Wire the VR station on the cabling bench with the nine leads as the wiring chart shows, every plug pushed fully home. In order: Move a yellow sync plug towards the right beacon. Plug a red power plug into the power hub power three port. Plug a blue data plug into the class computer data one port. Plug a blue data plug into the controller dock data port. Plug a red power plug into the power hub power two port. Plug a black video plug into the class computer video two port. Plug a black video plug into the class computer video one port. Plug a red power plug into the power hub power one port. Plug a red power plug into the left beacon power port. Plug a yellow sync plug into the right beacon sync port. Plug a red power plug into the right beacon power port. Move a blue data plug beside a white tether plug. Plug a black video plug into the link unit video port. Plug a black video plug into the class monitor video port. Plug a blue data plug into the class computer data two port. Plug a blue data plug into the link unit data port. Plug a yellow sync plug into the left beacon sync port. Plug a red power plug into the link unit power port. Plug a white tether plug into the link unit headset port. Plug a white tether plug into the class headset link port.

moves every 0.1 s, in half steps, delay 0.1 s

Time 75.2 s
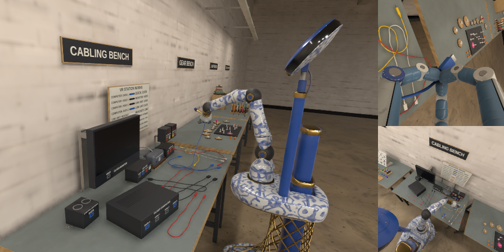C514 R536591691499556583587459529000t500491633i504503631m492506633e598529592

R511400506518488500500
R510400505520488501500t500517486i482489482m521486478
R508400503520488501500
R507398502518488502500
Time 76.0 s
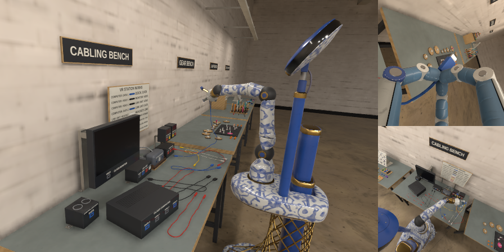C514 R539545693482531593582452532000t500491633i504503631m492506633e614525583

R501398501518486505500
R503398500518486505500t500520483i478487476m525484472
R503398500518488505500t500518485i480488479m523485476
R500400500518488505500t500520482i478487475m525484472
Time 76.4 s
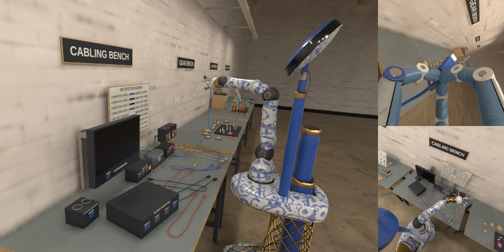C514 R539522693472518594580451533000t500491633i504503631m492506634e618525581

R500400500519488507500t500522481i476486473m527483469
R503402500519488507500t500522480i476486472m527483468
R501426501514490506500i475486471
R501454501508494503500t500523479i475485470m528482466
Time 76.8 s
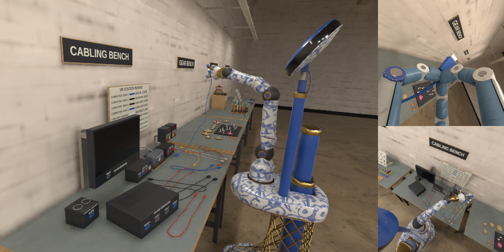C514 R539500693463504593580450534000t500491633i504503632m492506634e618525582

R500464500507496502500t500522480i476486472m527483468
R500466500507496502500t500519484i479488478m524484475
R501466501508496503500t500517485i481488480m522485477
R501466501507496505500
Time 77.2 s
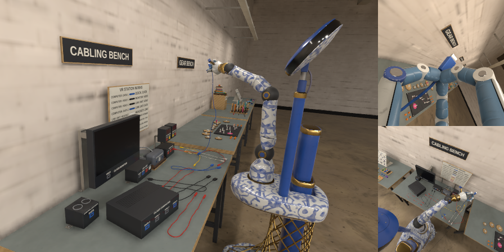C514 R539490693459498591579450534000t500491633i504503632m492506634e617525583

R500466500505494503500
R500466500507496502500
R501466501505496503500
R500466500505496503500
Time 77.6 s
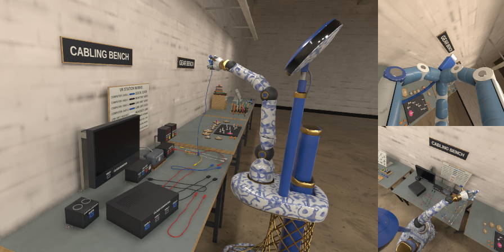C514 R539483693456493590579450535000t500491633i504503632m492506634e616525584

R500466500507496502500
R501462501505496503500
R501448501508494506500
R500434500511492506500
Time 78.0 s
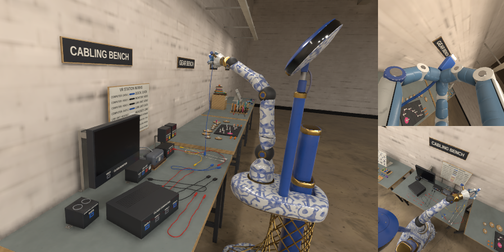C514 R539475693454488588579450535000t500491633i504503632m492506634e613526585

R500440500508494503500t500519484i479488478m524485474
R500458500t500521481i477486474m526483470
R500478500t500522480i476486472m527483468
Ri475485471m527482467
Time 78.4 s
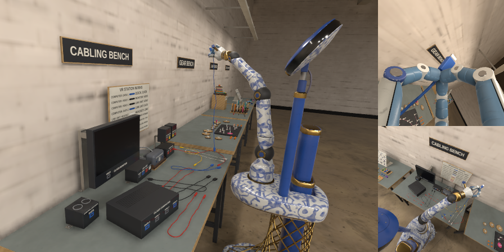C514 R539463693451483585579451536000t500491634i504503632m492506634e608527590

R503498500501498501500t500523479m528482467
hold
hold
hold
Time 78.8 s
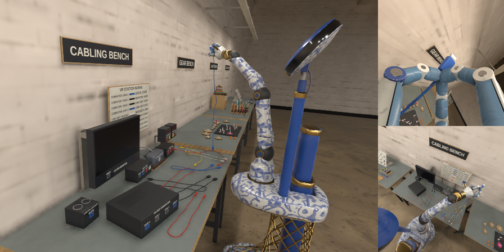C514 R540462693450482585579451536000t500491634i504503632m492506634e608527591

hold
hold
hold
B500502500
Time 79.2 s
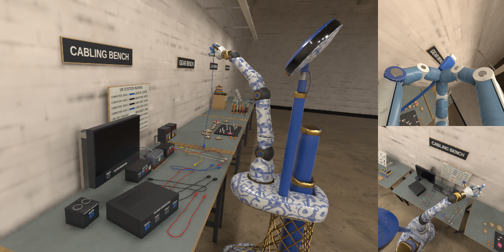C514 R539462693450482585579451536000t500491634i504503632m492506634e608527591

B499506500
B498509500
B498511500
B498514500
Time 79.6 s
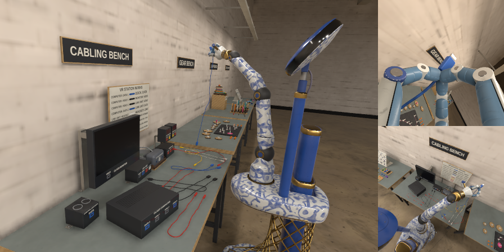C514 R539462690450482585579451536000t500491634i504503632m492506634e608527587

R497500500 B497517500
B497520500
B496523500
B496525500
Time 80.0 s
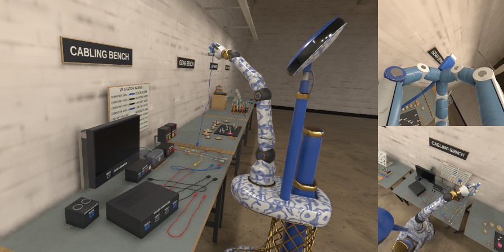C514 R538462682450482585579451536000t500491634i504503632m492506634e606527579

B496528500
B495531500
B494533500
B494535500
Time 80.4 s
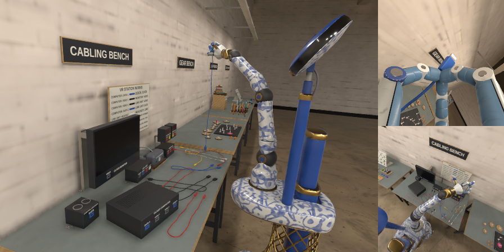C514 R536462671450482585579451536000t500491634i504503632m492506634e605527569

B494537499
B493540499
B493542500
R501498499 B493543500
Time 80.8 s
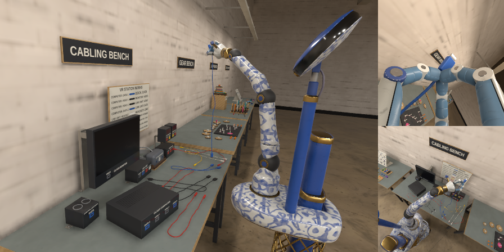C514 R533462655450482585579451536000t500491634i504503632m492506634e602527553

B493545500
B492547500
B492548500
B492549500
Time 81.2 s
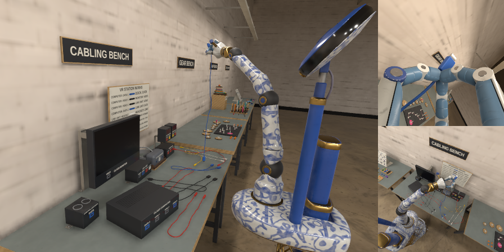C514 R530462632450482585579451536000t500491634i504503632m492506634e598527527

B492549500
B491551500
B491552499
B491552499
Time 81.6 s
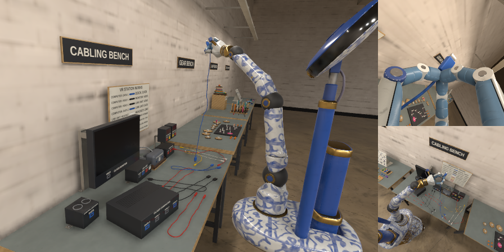C514 R527462613450482585579451536000t500491634i504503632m492506634e596527511

B491552500
B492552500
B492553500
B491552500
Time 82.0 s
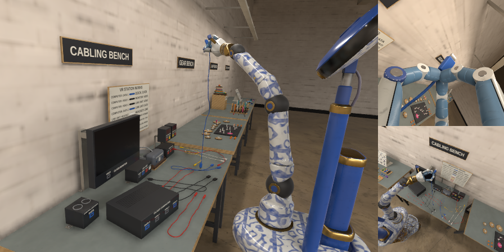C514 R524462590450482585579451536000t500491634i504503632m492506634e592527488

B491552500
B492551500
B492550500
B492549500
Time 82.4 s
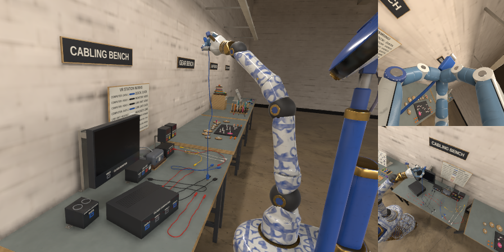C514 R520462567450482585579451536000t500491634i504503632m492506634e588527465

B492549500
B492547500
B492546499
B492544499
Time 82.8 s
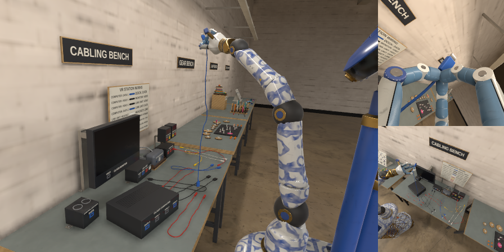C514 R516462545450482585579451536000t500491634i504503632m492506634e585527443

B493542500
B494541500
B494538500
B494536500
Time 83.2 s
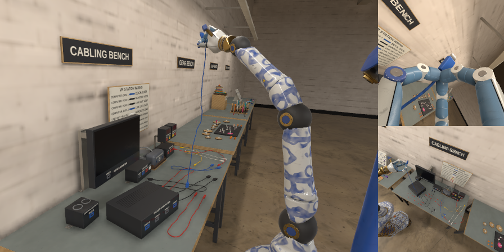C514 R514462526451482585579451536000t500491634i504503632m492506634e582527424

B494534500
B494532500
B495529500
B496527500
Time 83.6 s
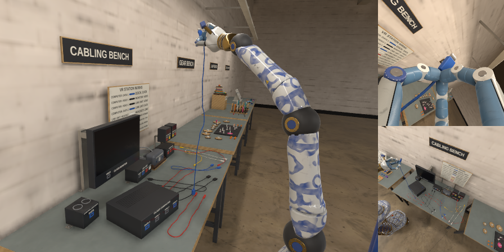C514 R511462511451482585579451536000t500491634i504503632m492506634e580527409

B496524500
B496521500
B497518500
B498516500
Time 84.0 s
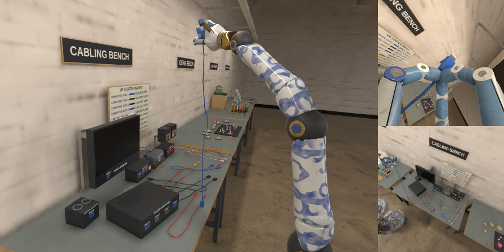C514 R510462500451482585579451536000t500491634i504503632m492506634e578527398

B498513500
B498509500
B499506500
hold
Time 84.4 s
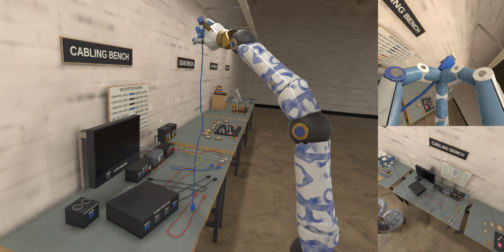C514 R509462494451482585579451536000t500491634i504503632m492506634e577527393

hold
hold
hold
hold
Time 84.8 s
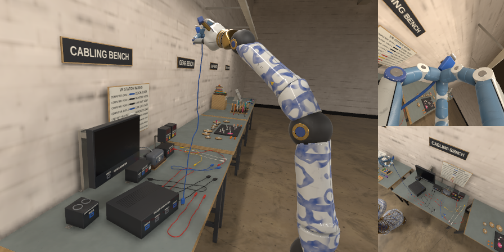C514 R509462494451482585579451536000t500491634i504503632m492506634e577527392

hold
hold
R477502475499496499500
R453504448499494499500
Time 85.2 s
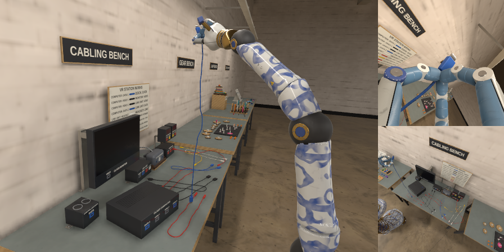C514 R508462494451482585579451536000t500491634i504503632m492506634e577527392

R445504439499494499500
R445506442499492499500
R446506443497492500500
R445504439496492498500
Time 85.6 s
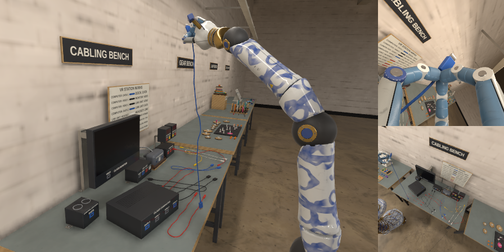C514 R497463482446483583577450540000t500491634i504503632m492506634e577526388

R444504440497492497500
R445506442499492499500
R445506442499492499500
R447504440499492499500
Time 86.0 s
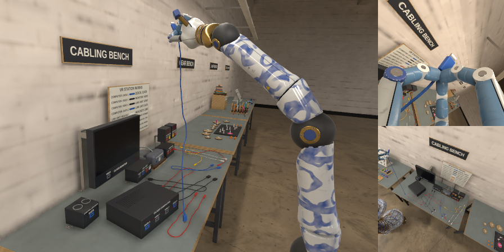C514 R485464468441486580574450545000t500491634i504503632m492506635e575526386

R445504442499490499500
R446506443499492499500
R445506442499492499500
R445506442499492499500
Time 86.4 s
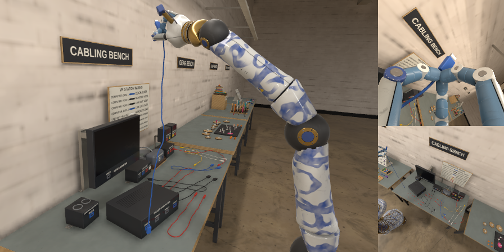C514 R473465455437487576571450550000t500491634i504503632m492506635e571527386

R445504442499492499500
R449508446496492498500
R465528473496494498500
R479550500496496496500
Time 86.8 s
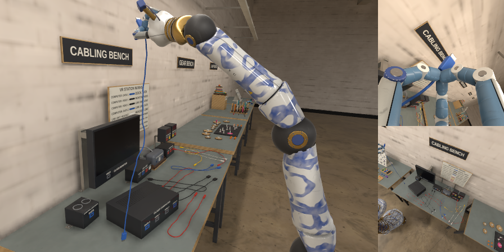C514 R461467442432490573567450556000t500491634i504503632m492506635e563529385

R475568514495496494500
R457580515493498493500t500524478i474485469m529482465
R436578509492498491500
R425570503491496490500
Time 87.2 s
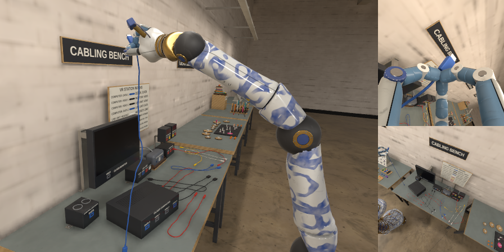C514 R454481443430495571564450559000t500491634i504503632m492506635e565528385

R421566496491496490500
R426566486492498491500
R441572467493496493500
R460576450493496493500
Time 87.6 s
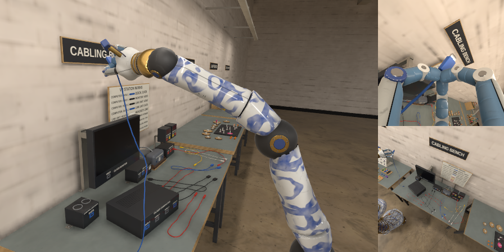C514 R438497442429505570558449563000t500492634i504503632m492507635e553533387

R485576441492498491500
R505578439492498491500
R526576442492496491500
R542574448491496490500
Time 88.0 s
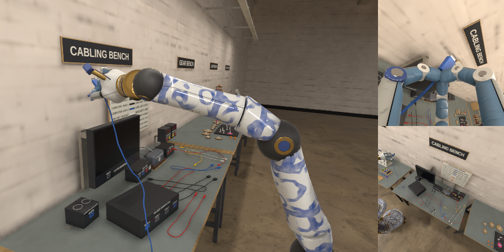C514 R433515430428513568554449567000t500492634i504503632m492507635e556531382

R555574456491498490500
R560574465491498490500
R565574474491498490500
R569574481491498490500
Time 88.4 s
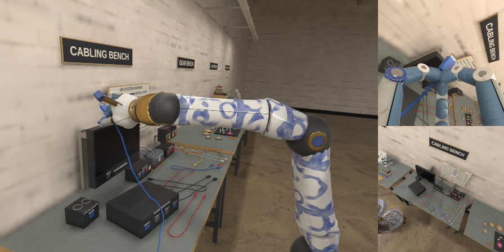C514 R444531420427521565549450571000t500492634i504503632m492507635e571527380

R569576490491498490500
R567578497492498488500
R565580504491498487500
R562582509489498488500
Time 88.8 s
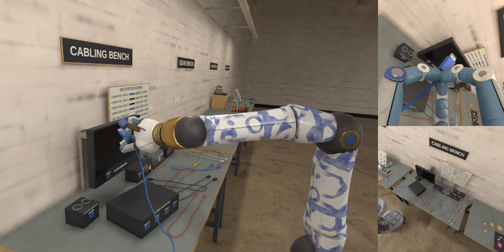C514 R461551417427530562543450575000t500492634i504503632m492507635e589525378

R559584515491498490500e545502505
R557584519492498488500
R552584525492498488500
R549584534492498488500
